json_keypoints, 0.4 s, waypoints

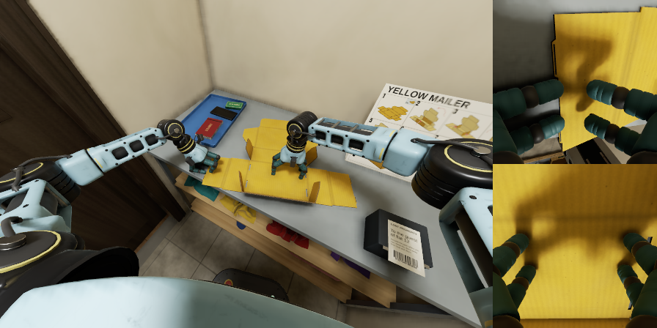R 530 -48 836, 0 0 -100, 6 -100 0, 90, tips 18 -52 131, 19 54 131, -19 54 131, -19 -51 131. L 473 247 821, 3 -45 -89, 6 -89 45, 17, tips 19 17 109, 19 -17 109, -19 -17 109, -19 17 109. Base. Head 14 52. Camera 124 19 1360, 60 14 -79, 23 -97 0
{"right": {"points": [529.9, -49.0, 956.0, 526.8, 6.4, 836.3, 533.0, -103.3, 835.8], "thumb": [18.4, -51.8, 131.3], "index": [18.6, 54.3, 130.9], "middle": [-18.6, 54.0, 130.9], "ring": [-18.6, -50.8, 131.1]}, "left": {"points": [468.7, 301.7, 927.4, 473.6, 230.8, 829.0, 471.5, 263.9, 812.1], "thumb": [18.5, 16.7, 108.7], "index": [18.6, -16.7, 108.7], "middle": [-18.6, -17.0, 108.5], "ring": [-18.6, 16.6, 109.0]}, "base": [0.0, 0.0, 0.000], "head": [0.236, 0.903]}

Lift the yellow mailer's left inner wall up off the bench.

{"right": {"points": [529.6, -47.8, 948.7, 525.8, 6.4, 828.6, 531.8, -102.3, 828.8], "thumb": [18.4, -52.9, 131.4], "index": [18.6, 51.7, 131.4], "middle": [-18.6, 51.5, 131.3], "ring": [-18.6, -51.9, 131.2]}, "left": {"points": [470.5, 293.6, 928.8, 474.8, 220.6, 831.9, 472.8, 252.8, 814.5], "thumb": [18.5, 16.8, 108.8], "index": [18.6, -16.3, 108.6], "middle": [-18.6, -17.2, 109.2], "ring": [-18.6, 16.8, 109.1]}, "base": [0.0, 0.1, 0.001]}
